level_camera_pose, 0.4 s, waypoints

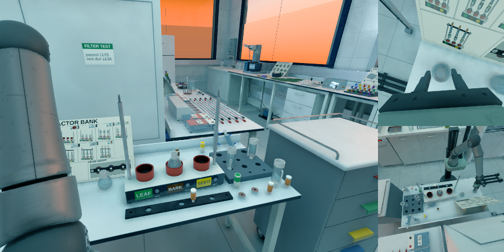R -547 491 606, -21 94 27, 79 0 61, 51. Base. Camera 569, 0 36 93, 100 -1 0
R363623402479594527579500561051 B500500500

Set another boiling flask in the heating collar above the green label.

R363622402479594527579500561000
